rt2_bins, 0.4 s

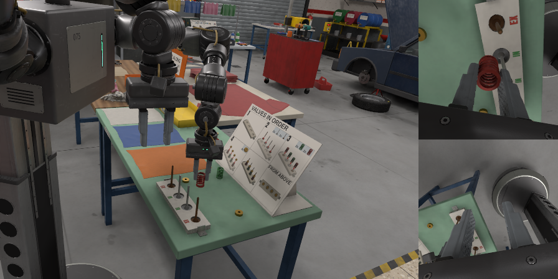R 419 -291 412, 0 0 -100, -87 -50 0, 36. L 480 31 155, 0 0 -100, -97 -24 0, 25. Base. Camera 593 -883 697, -10 91 -41, 98 16 11

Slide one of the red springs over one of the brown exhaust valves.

0 128 128 128 128 128 128 172 130 99 127 128 128 115 255 128 128 128
